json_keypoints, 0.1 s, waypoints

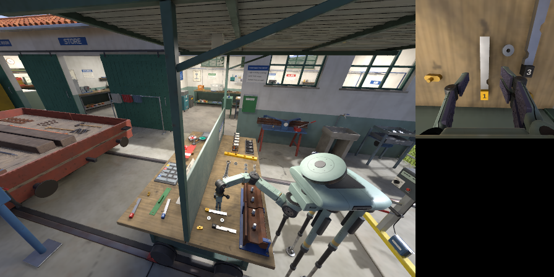R 800 -97 108, 0 0 -100, 23 97 0, 62. Base. Camera 941 726 1190, -3 -89 -45, -100 3 2
{"arm": {"points": [800.2, -97.0, 227.9, 791.2, -136.5, 107.8, 809.6, -56.7, 108.1]}, "base": [0.0, 0.0, 0.000]}

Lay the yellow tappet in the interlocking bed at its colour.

{"arm": {"points": [803.5, -97.8, 224.8, 794.6, -137.3, 104.6, 812.9, -57.5, 104.9]}, "base": [-0.4, -0.3, 0.000]}
